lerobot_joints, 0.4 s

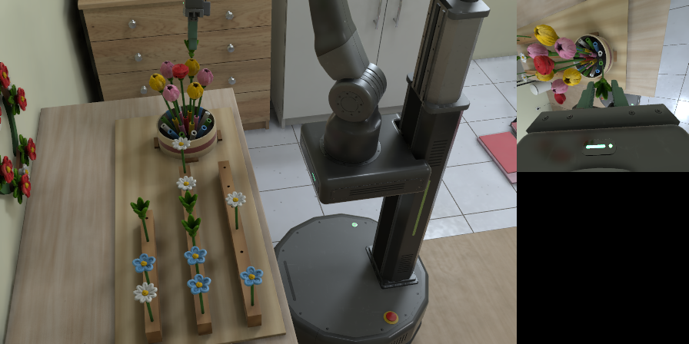R joints 37 30 76 26 85 -41, 451 -248 225, 13 44 -89, 3 -90 -44, 31. Torso joints 436. Base. Camera 505 1095 1030, -12 -71 -69, -98 17 0
{"j1.pos": 37.0, "j2.pos": 29.7, "j3.pos": 75.8, "j4.pos": 25.6, "j5.pos": 85.5, "j6.pos": -41.4, "grip.pos": 28, "t1.pos": 436.2, "forward.pos": 0.0, "left.pos": 0.0, "turn_left.pos": 0.0}

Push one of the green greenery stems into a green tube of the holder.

{"j1.pos": 37.6, "j2.pos": 31.0, "j3.pos": 75.0, "j4.pos": 27.3, "j5.pos": 86.0, "j6.pos": -42.3, "grip.pos": 25, "t1.pos": 436.2, "forward.pos": 0.0, "left.pos": 0.0, "turn_left.pos": 0.0}
